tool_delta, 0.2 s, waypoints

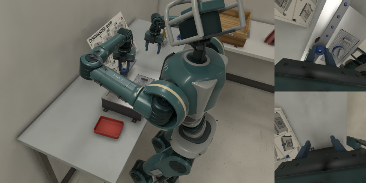R 144 782 1198, 0 100 0, 92 0 -39, 68. L -29 751 953, 0 100 0, 99 0 -15, 30. Base. Camera 913, 4 69 72, 100 -6 0

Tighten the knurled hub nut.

R500500500 L499500499500500502470 B500500500
